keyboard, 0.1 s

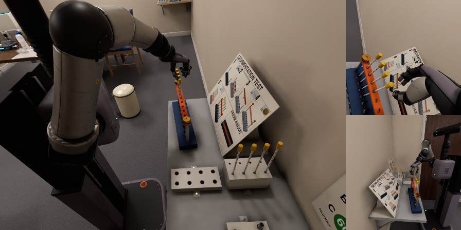R 0 356 623, 3 100 1, 86 -4 52, 22, tips 12 22 104, 20 57 105, 5 57 105, -8 34 55. Base. Camera 1437, -6 67 74, 100 9 0

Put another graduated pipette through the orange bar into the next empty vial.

> d10 r2 s21
